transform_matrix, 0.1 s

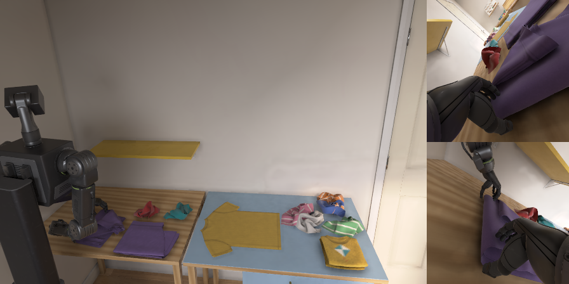R 260 112 826, 20 13 -97, 95 -25 16, 54, tips 13 6 104, 18 73 106, 4 73 105, -11 74 102, -23 75 91. L 501 164 825, 19 -9 -98, -42 89 -16, 53, tips 13 -7 105, 18 -72 105, 3 -72 105, -11 -73 102, -23 -72 93. Base. Camera -815 -1114 1906, 87 33 -36, 33 -94 -5
right matrix: 0.227 0.954 0.198 0.260 0.959 -0.255 0.128 0.112 0.172 0.161 -0.972 0.826; gripper: 0.054; thumb: 0.013 0.006 0.104; index: 0.018 0.073 0.106; middle: 0.004 0.073 0.105; ring: -0.011 0.074 0.102; little: -0.023 0.075 0.091
left matrix: -0.890 -0.417 0.186 0.501 -0.438 0.895 -0.089 0.164 -0.130 -0.160 -0.978 0.825; gripper: 0.053; thumb: 0.013 -0.007 0.105; index: 0.018 -0.072 0.105; middle: 0.003 -0.072 0.105; ring: -0.011 -0.073 0.102; little: -0.023 -0.072 0.093
base: 0.000 0.000 0.000

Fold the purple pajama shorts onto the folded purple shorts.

right matrix: 0.227 0.954 0.198 0.261 0.959 -0.254 0.128 0.112 0.172 0.161 -0.972 0.823; thumb: 0.013 0.005 0.104; index: 0.018 0.073 0.105; middle: 0.004 0.072 0.105
left matrix: -0.890 -0.417 0.187 0.502 -0.438 0.895 -0.088 0.165 -0.130 -0.160 -0.978 0.822; ring: -0.011 -0.072 0.102; little: -0.023 -0.074 0.091
base: 0.000 0.000 -0.001
